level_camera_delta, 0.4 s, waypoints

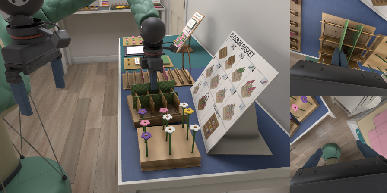R -225 250 469, 0 100 0, -26 0 -97, 110. L 19 417 837, 0 100 0, 21 0 -98, 2. Camera 516, -1 48 87, 100 3 0

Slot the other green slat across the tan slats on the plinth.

R500500500 L499521501500501500498
